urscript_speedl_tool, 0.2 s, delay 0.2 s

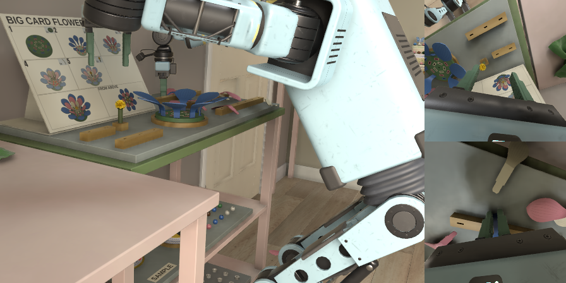R -159 253 1612, 3 100 1, -2 -1 100, 11. L -233 93 1063, 0 100 0, -91 0 -42, 67. Base. Camera 1085, 1 25 97, 100 -5 0

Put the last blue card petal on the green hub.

speedl(in_tool([-0.002, 0.000, -0.055, 0.00, 0.00, 0.00]), a=5) # right
rq_move(234) # right
speedl(in_tool([0.000, 0.000, 0.000, 0.00, 0.00, 0.00]), a=5) # left
rq_move(99) # left
set_base([0.000, 0.000, 0.00])
